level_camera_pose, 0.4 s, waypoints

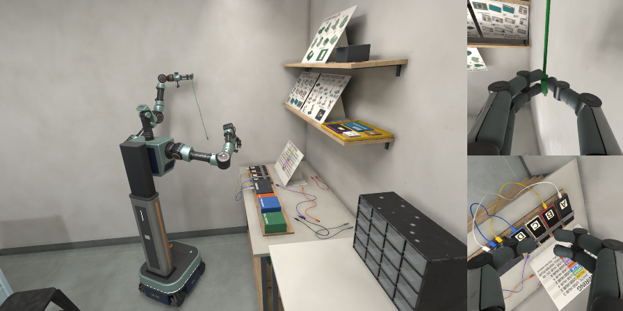R -13 671 1905, 26 89 36, 35 -44 83, 21, tips 0 -20 130, 12 19 131, -12 18 130. L -366 78 2143, 94 3 33, -33 0 95, 3, tips 0 10 145, 12 -10 146, -12 -10 147. Base. Camera 1800, -3 35 93, 100 8 0
R497668726526589536535456583021t500500500i500500500m500500500 L409519786594503533467500595003t500500500i500500500m500500500 B500500500

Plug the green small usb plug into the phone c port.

Rm500501500 L409519786594503533467500595000t500487494i500510496m500512495
